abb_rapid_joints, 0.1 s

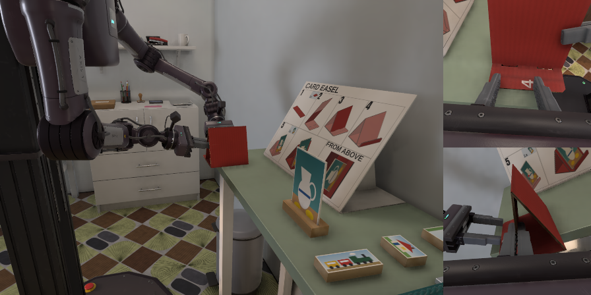R joints -2 5 -79 84 70 -9 -148, 394 78 62, 96 12 -24, 3 -94 -35, 2. L joints 39 49 -67 75 -49 30 -166, 464 150 23, 2 -82 -57, -100 -3 0, 50. Torso joints 795. Base. Camera 216 -767 328, 24 92 -30, 97 -25 1
T_ROB_R: MoveAbsJ [-1.5,4.8,-79.0,83.6,69.8,-9.4,-148.3], vmax, fine, tool0;
T_ROB_R: g_MoveTo 2.0;
T_ROB_L: MoveAbsJ [38.8,49.4,-66.6,74.5,-49.5,29.6,-165.5], vmax, fine, tool0;
T_ROB_L: g_MoveTo 50.5;
Set_torso [795.0];
Set_base [0.0,0.0,0.0];

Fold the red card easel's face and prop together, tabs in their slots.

T_ROB_R: MoveAbsJ [-1.4,4.8,-78.8,84.1,69.7,-9.8,-148.5], vmax, fine, tool0;
T_ROB_R: g_MoveTo 0.0;
T_ROB_L: MoveAbsJ [40.5,51.6,-67.3,77.9,-51.2,23.8,-163.6], vmax, fine, tool0;
Set_base [0.0,0.1,0.0];
